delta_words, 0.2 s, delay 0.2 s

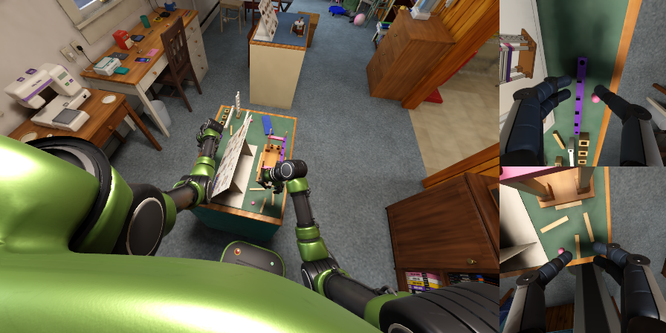R 99 773 317, 5 100 0, 95 -5 -32, 30, tips 0 -24 146, 12 23 147, -12 23 147. L -240 860 589, 0 100 1, -96 0 28, 33, tips 0 26 145, 12 -25 146, -12 -25 146. Base. Camera 934, 0 87 49, 100 0 0

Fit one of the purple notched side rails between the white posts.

R left 25 down 82 near 39 cw 1 tipleft 2 close 1t500500500i500500500m500500500 L right 0 open 1t500500500i500500500m500500500 B500500500
